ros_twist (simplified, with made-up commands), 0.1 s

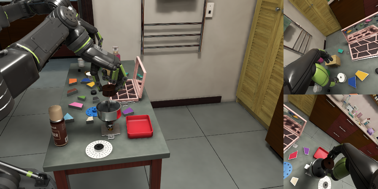R 504 20 161, 1 0 -100, 99 14 1, 33, tips 15 23 124, 25 71 125, 7 70 125, -10 40 58, -21 40 53. L 366 407 155, 0 0 -100, -85 -53 0, 57, tips 15 -11 124, 24 -83 125, 6 -83 125, -9 -40 66, -21 -39 59. Base. Camera 614 -612 482, -2 88 -48, 100 2 1

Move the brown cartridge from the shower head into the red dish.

right_twist: {linear: {x: 0.084, y: 0.007, z: -0.001}, angular: {x: 0.01, y: 0.01, z: -0.67}}
right_gripper: {position: 0.018}
right_thumb: {thumb_x: 0.000, thumb_y: 0.000, thumb_z: 0.000}
right_index: {index_x: 0.000, index_y: 0.000, index_z: 0.000}
right_middle: {middle_x: 0.000, middle_y: 0.000, middle_z: 0.000}
right_ring: {ring_x: 0.000, ring_y: 0.000, ring_z: 0.000}
right_little: {little_x: 0.000, little_y: 0.000, little_z: 0.000}
left_twist: {linear: {x: -0.060, y: 0.065, z: -0.192}, angular: {x: -0.05, y: -0.02, z: 0.19}}
left_gripper: {position: 0.056}
left_thumb: {thumb_x: 0.000, thumb_y: 0.000, thumb_z: 0.000}
left_index: {index_x: 0.000, index_y: 0.000, index_z: 0.000}
left_middle: {middle_x: 0.000, middle_y: 0.000, middle_z: 0.000}
left_ring: {ring_x: 0.000, ring_y: 0.000, ring_z: 0.000}
left_little: {little_x: 0.000, little_y: 0.000, little_z: 0.000}
cmd_vel: {linear: {x: 0.000, y: 0.000}, angular: {z: 0.00}}
